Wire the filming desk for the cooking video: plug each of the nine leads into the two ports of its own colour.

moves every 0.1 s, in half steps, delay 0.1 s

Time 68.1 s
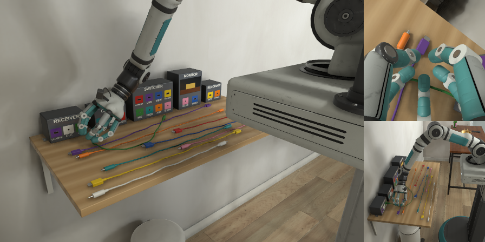C522 R429587446444571456459523589027t500478646i521494647m512517647r487517647l479494647e514461436

R508498506l501500500
hold
hold
hold
R498500494
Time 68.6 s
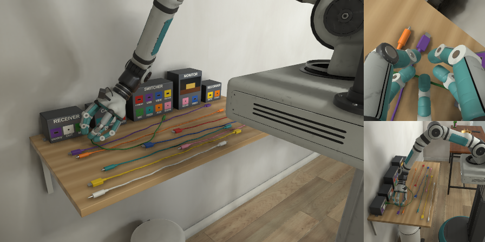C522 R430587447444571456459523589026t500479646i520494647m512517647r488517647l480494647e515461437

R491502487
R484506479501502501500
R479510473
R479512473
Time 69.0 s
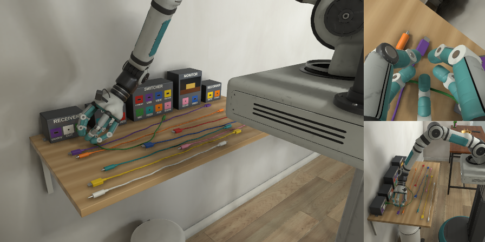C522 R428588445444571457460522589026t500479646i520494647m512517647r488517647l480494647e513462436

R481514479
R489514488
R498514494
R501510499
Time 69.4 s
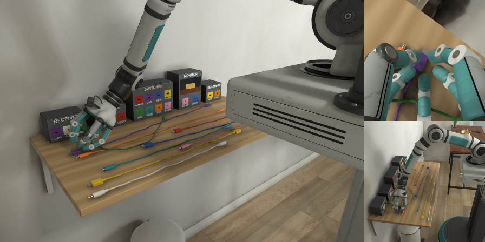C522 R423592440444571457460522589026t500479646i520494647m512517647r488517647l480494647e510465434

R501506499t500501501i498500500m499498500r501498500l502500500
R503504500t500504501i495501500m497495500r503495500l505501500
R506504500t500505500l505501500
R507504502t500506500i495502500m496495500r503495500l505502500
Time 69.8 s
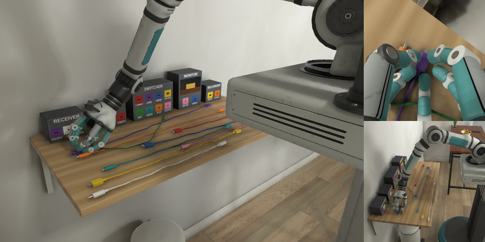C522 R423594440444571457460522589023t500480647i519494647m511515647r489516647l482494647e509467434

Rt500506500i495502500m496495500r503495500l505502500
R504500502t500505500i495502500m496495500r503495500l505502500
R504500502t500506499i494502499m496495499r503495499l505503499
Rt500506499i494502499m495494501r503494499l506503499
